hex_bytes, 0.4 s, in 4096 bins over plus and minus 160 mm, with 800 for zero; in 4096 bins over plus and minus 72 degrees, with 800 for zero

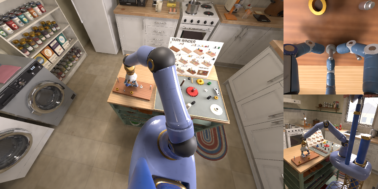R -79 673 484, 1 100 -1, -70 1 71, 28, tips 0 -22 132, 19 11 133, -19 11 133. Base. Camera 712, 0 87 50, 100 0 0

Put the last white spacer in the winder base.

6025B55627F1805800CE0800800800800800800800800800800800800
